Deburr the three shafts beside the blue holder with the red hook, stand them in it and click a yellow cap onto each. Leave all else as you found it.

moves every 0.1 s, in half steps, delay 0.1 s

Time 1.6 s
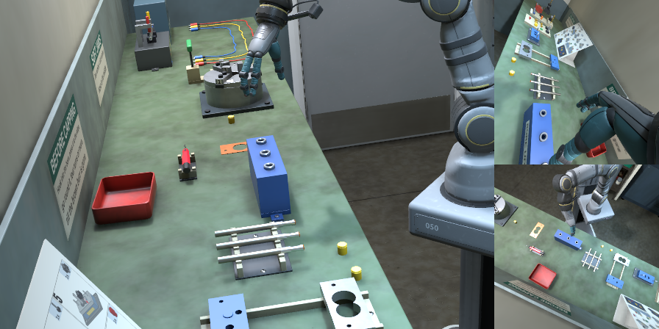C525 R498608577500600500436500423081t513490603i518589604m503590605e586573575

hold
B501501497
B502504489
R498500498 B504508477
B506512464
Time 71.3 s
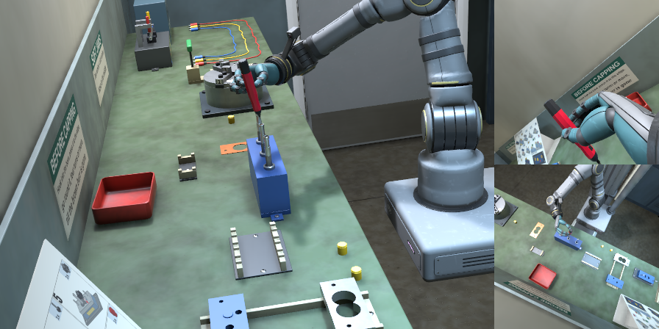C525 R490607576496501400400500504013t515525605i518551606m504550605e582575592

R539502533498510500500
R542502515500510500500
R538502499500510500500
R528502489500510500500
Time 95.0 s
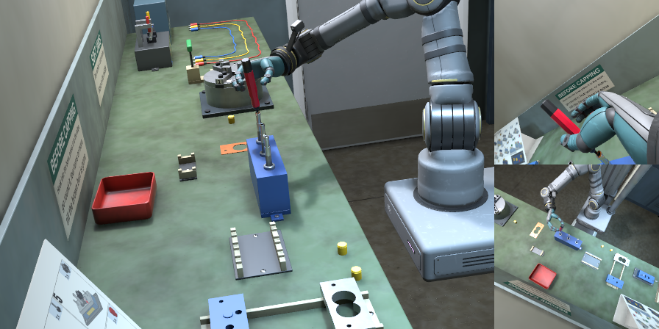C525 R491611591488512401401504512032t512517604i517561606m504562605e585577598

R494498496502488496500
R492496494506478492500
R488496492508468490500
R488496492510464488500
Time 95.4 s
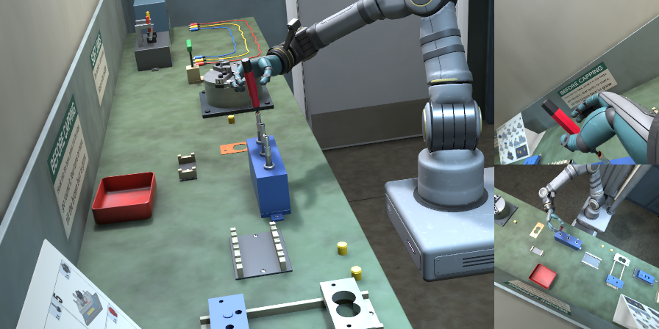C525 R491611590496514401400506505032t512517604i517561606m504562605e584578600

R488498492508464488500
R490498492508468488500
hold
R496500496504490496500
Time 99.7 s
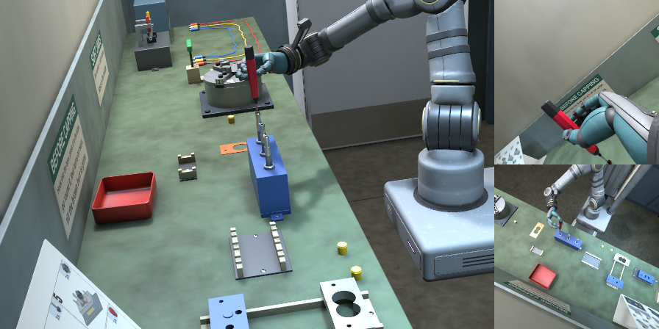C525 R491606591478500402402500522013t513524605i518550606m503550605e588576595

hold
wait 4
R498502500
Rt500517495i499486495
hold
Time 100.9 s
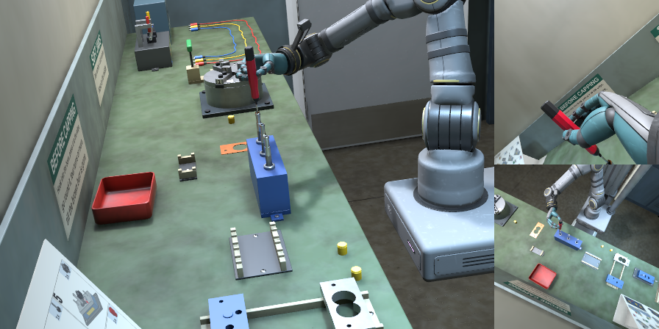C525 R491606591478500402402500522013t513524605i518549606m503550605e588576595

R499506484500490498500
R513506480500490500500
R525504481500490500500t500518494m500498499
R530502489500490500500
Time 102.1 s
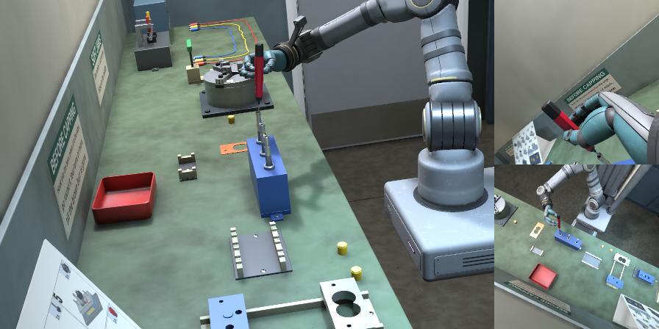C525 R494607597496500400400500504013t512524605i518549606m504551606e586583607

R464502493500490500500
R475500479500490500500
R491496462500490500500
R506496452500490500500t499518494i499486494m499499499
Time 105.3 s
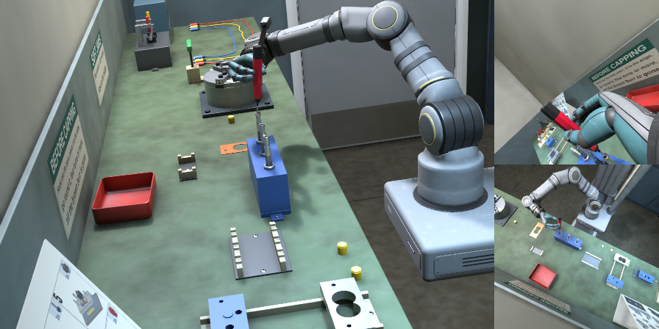C525 R492607594545500410410500455013t511525604i517549606m504551605e566597618

hold
hold
hold
R494500508498504500500t502517495i500485494m500497499
R494502516498508500500
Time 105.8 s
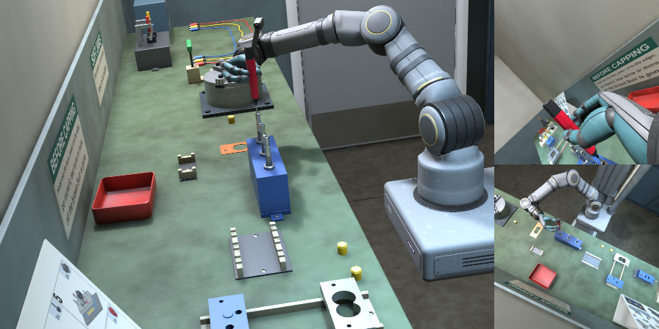C525 R490607593546500411411500454013t513524605i517549606m504550605e564599618

R499502528500512500500
R511502534500512500500
R521502531500512500500
R527502519500510500500
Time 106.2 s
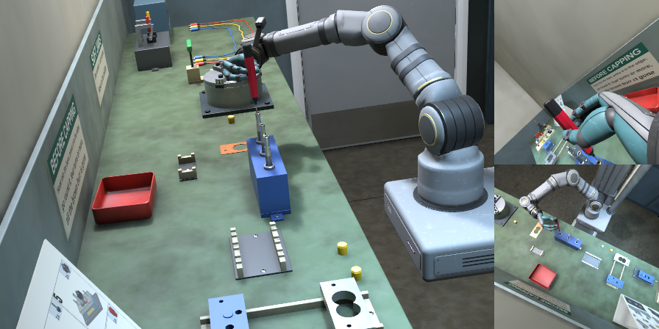C525 R490607597541500409409500459013t513524605i518549606m504551605e565599619

R528500499500510500500
R525498479500510500500e544470489
R515498458500510500500
R506498446502510500500t505517495
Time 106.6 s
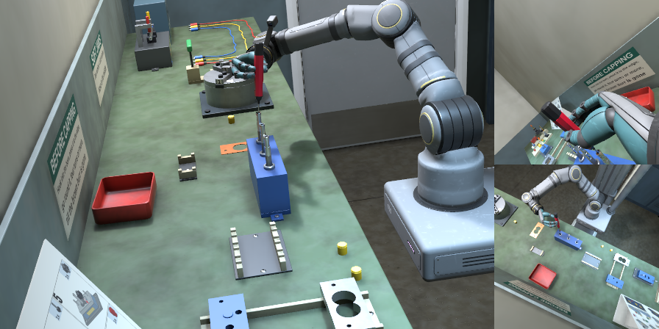C525 R494607598536499407407500464013t511524605i518548606m504552606e571595618

R492500448502510498500
R479502455500512498500
R469502469500512500500
R467502483500512500500
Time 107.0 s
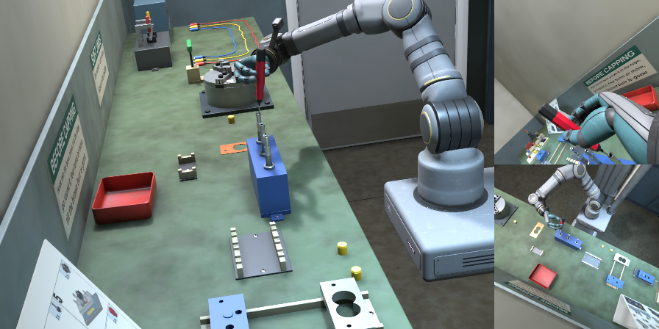C525 R494607590530500405405500470013t512524605i518548606m504551605e575590615

R470500501500510500500
R475498517500510500500
R487498538500512500500t500518494m499500500
R498498550500512500500
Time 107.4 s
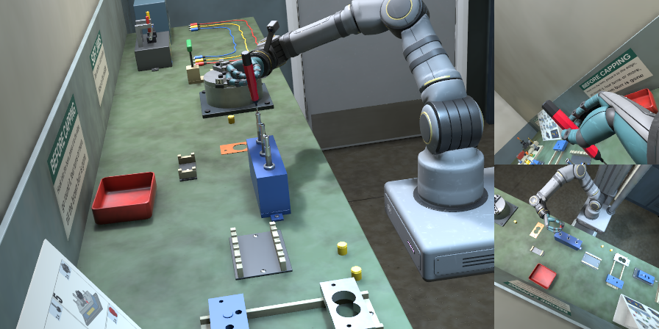C525 R489607589524500403403501476013t515523605i518549606m504549605e574591615

R514498552500512500500
R527500547500510500500
R535502531500510500500
R537502517500510500500
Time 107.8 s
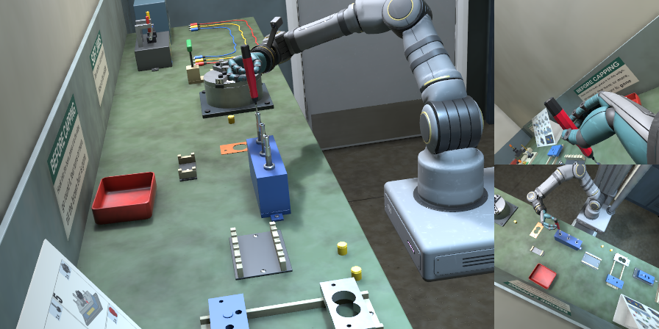C525 R490607597517500401401501483013t514524605i518549606m503550605e576591615

R534500499500512502500m501497499
R526498485500512500500
R513498468500510500500
R499498454500510500500
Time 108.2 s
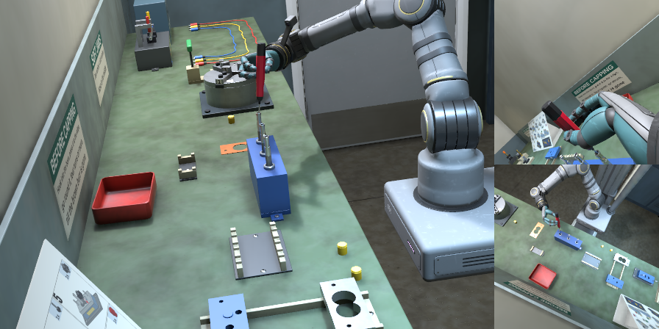C525 R495607598510500401401500490013t511524605i518548606m504552606e582587612

R484500447500510500500
R474500451500510500500
R465502467500510498500
R462502485500510500500
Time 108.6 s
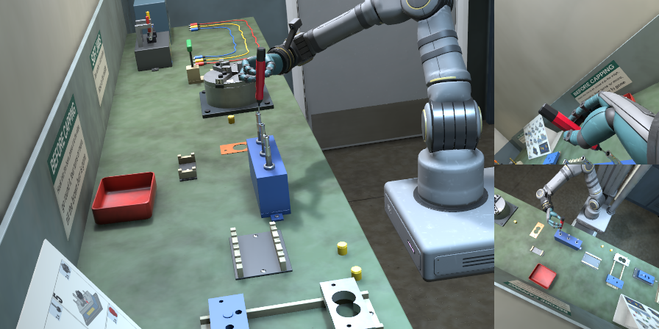C525 R494607590505500400400500495013t512524605i518548606m504551605e584583607

R466500499500512500500
R474500511500512500500
R487498528500512500500
R501498542500512500500m499500500
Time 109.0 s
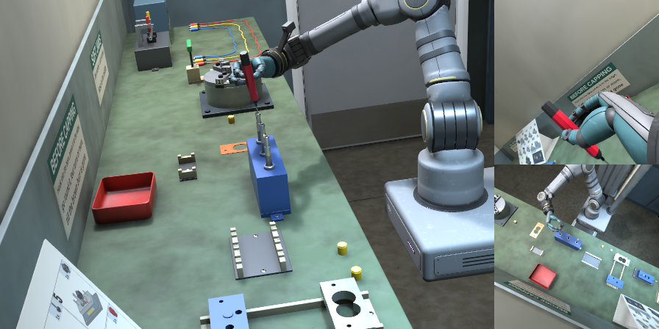C525 R488607589498500400400500502013t515523605i518548606m504549605e583582607

R518498553500512500500
R530500551500512500500e526498499
R539500533500510500500
R542500515500510502500
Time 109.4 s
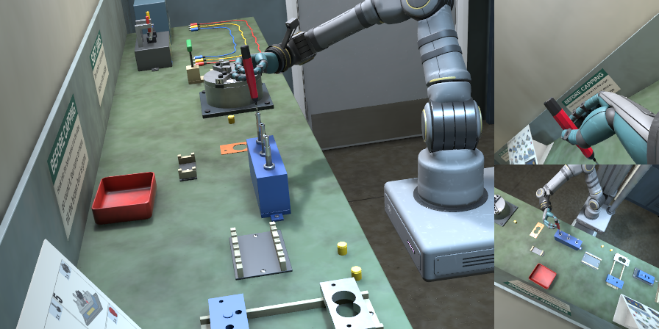C525 R490607596492500400400501508013t514523605i518548606m503550605e585582606

R538500497500510502500
R530500489500510500500m501497499
R509500476500510500500
R489498468500510500500
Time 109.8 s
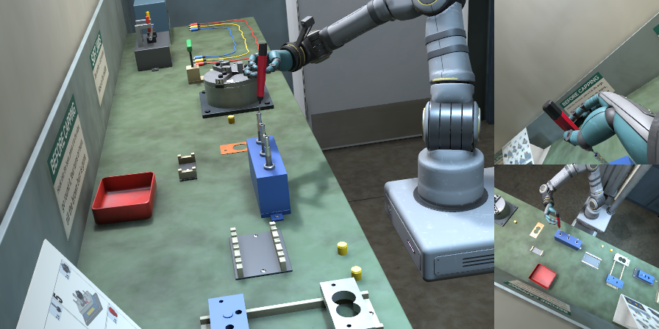C525 R496607598485500401401500515013t511524605i518548606m503552606e589579601

R471498473500510500500
R466498491500510498500
R472498501
hold
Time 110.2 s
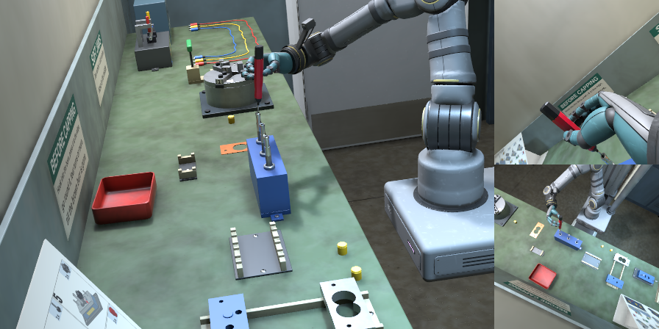C525 R493607594480500402402500520013t512524605i518548606m504551606e589577597

R494498502500502500500
R498500500
hold
hold
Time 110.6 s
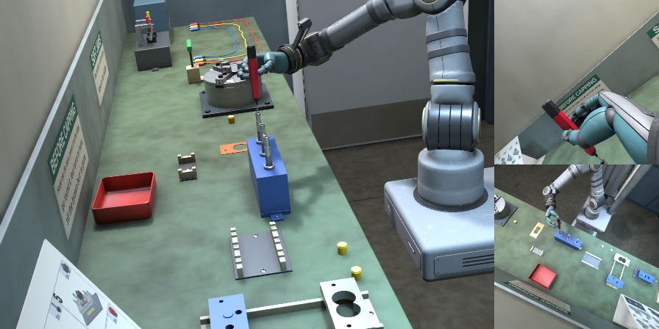C525 R492607594478500402402501522013t513523605i518548606m504550605e588577597

R502490496
R504480494
R504470494
R502470496
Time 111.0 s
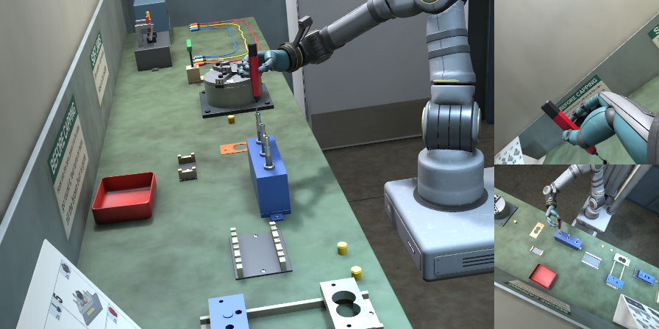C525 R492605594478500402402501522013t513524605i518548606m504550605e588576595

R500476498
hold
hold
hold
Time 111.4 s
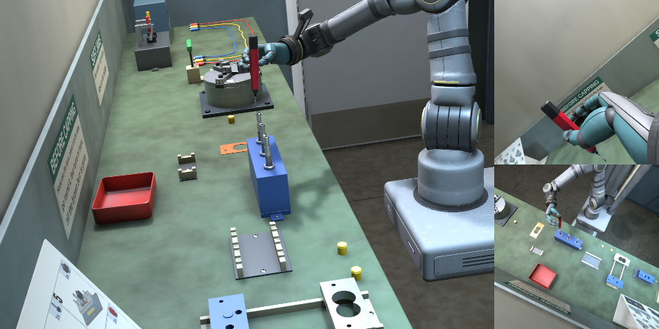C525 R493601593478500402402501522013t512524605i518548606m504551606e588575592

Rt504517495
hold
R492500504508500500500
R478500509524496499500
R461512517544492497500
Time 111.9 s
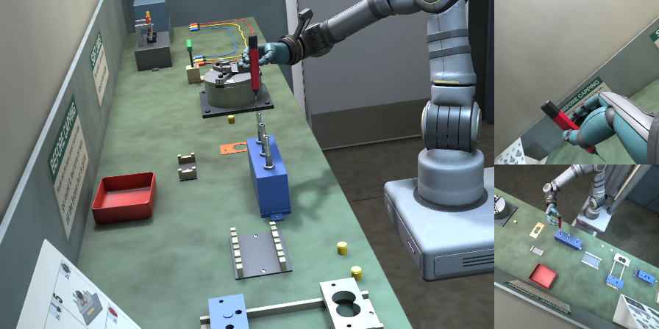C525 R492601593478500402402500522013t513524605i518548606m504550605e588575592

R443530524564490496500
R429554530576490494500
R419572531584488495500
R413584533586488493500
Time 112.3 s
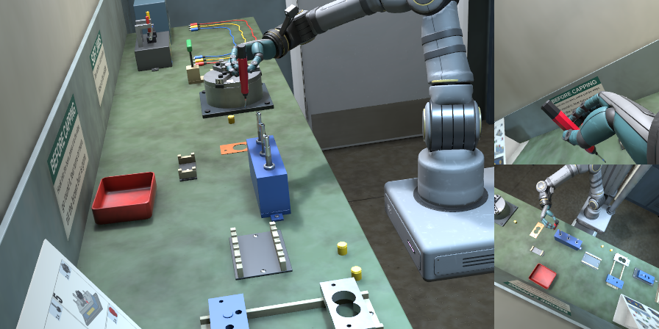C525 R485606597483530406401496516013t513524605i518548606m504550605e584578598

R409594533588488495500
R407602535588488495500
R407608533588488495500
R405610533588488495500
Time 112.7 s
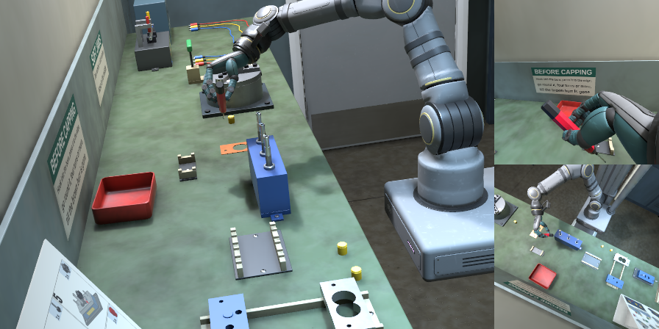C525 R471623603491572431400493506013t513524605i518548606m504550605e572583604

R405610531588488495500
R411606529584488495500
R419598525578488494500
R437588520562492496500
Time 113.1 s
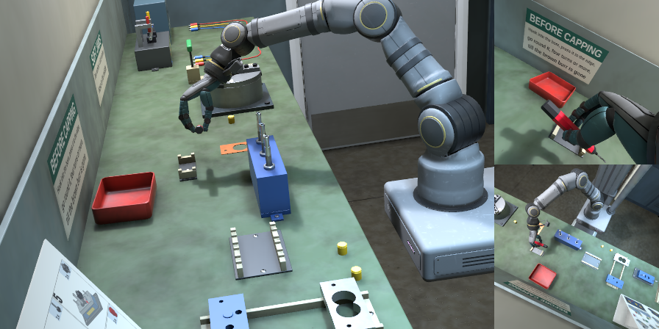C525 R455642610498596472400496496013t513524605i518548606m504550605e556589603

R458576513542494497500
R478562507
R492548504510500500500
R498532500
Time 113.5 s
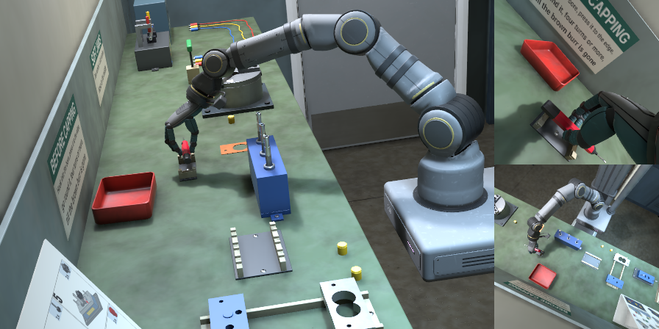C525 R447655613500600501400500490013t513524605i518548606m504550605e547594599

hold
hold
hold
hold
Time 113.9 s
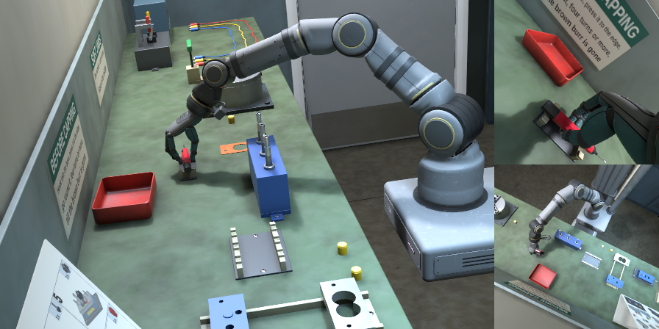C525 R446659613500600502400500491013t513524605i518548606m504550605e546594599

hold
hold
hold
R502498502
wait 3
Rt503513497i499490496m500498499
Rt501505499i499496499m500499500
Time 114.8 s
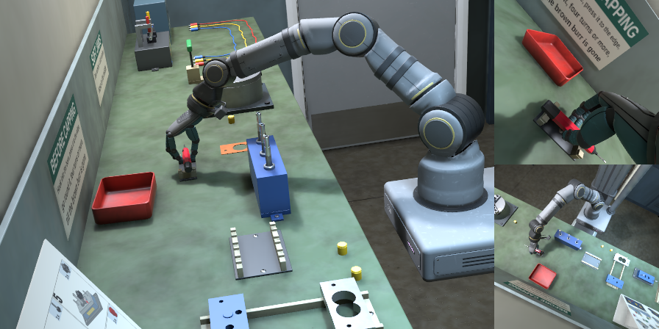C525 R447659613500600502400500491013t513523605i518548606m504550605e547594599

Rt500499500i500501500m500501500
Ri500501500m500502500
Rt500499500i500502500m500502500
Rt500498500i500502500m500503500
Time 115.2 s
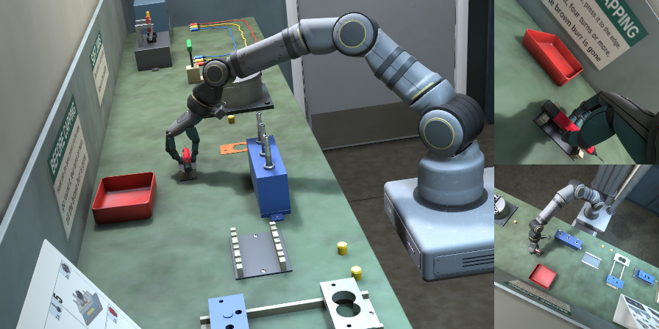C525 R447659613500600502400500491017t513521605i518550606m504552605e547594599

Rt500495500i500507500m500506500
Rt500491500i500513500m500511500
Rm500510500
Rt500497499
